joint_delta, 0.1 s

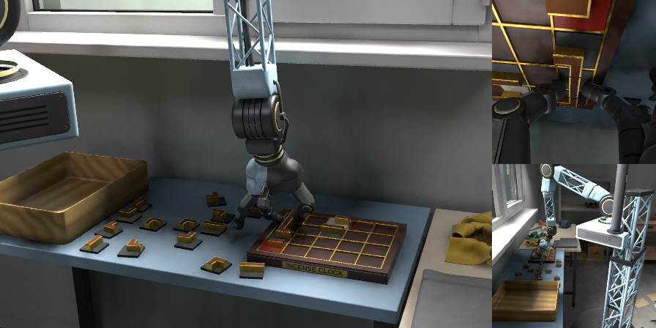R joints -11 61 -8 120 -35 -29 -85, 655 90 50, 36 21 -91, -61 79 -6, 20, tips 0 -23 176, 30 102 172, 0 20 177, -30 102 172. Torso joints 692. Camera -61 -992 624, 47 82 -33, 86 -51 -3

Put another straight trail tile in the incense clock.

R500500500500500500500503t500499500i500500500m500503500r500500500
